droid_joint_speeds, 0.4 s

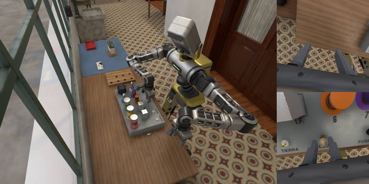R joints 72 24 -87 122 -106 95 96, 299 -37 97, 0 0 -100, 3 -100 0, 26. L joints 116 91 -107 119 -86 98 25, 324 403 207, 0 0 -100, -6 -100 0, 60. Torso joints 437. Base. Camera 697 768 1020, -27 -68 -69, -92 38 -2

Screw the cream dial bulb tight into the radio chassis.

[0.16, 0.00, -0.15, 0.00, 0.08, -0.15, -2.17, 0.77, 0.00, 0.00, 0.00, 0.00, 0.00, 0.00, 0.00, 0.45, 0.000, 0.000, 0.000, 0.000]
